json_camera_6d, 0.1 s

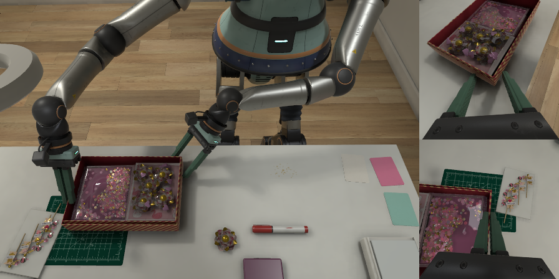R -354 148 726, 0 92 38, -100 -1 2, 4. L -81 72 806, -58 73 35, -56 -67 48, 57. Camera 731, -2 -56 -83
{"right": {"position": [-0.354, 0.148, 0.726], "rotation": [-0.017, 0.384, -0.923, -1.000, -0.009, 0.015], "gripper": 0.004}, "left": {"position": [-0.081, 0.072, 0.806], "rotation": [-0.589, -0.077, -0.804, -0.564, -0.674, 0.477], "gripper": 0.057}}

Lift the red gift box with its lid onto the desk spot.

{"right": {"position": [-0.340, 0.139, 0.727], "rotation": [-0.020, 0.385, -0.923, -1.000, 0.009, 0.025], "gripper": 0.000}, "left": {"position": [-0.086, 0.064, 0.804], "rotation": [-0.587, -0.082, -0.806, -0.556, -0.683, 0.474], "gripper": 0.052}}
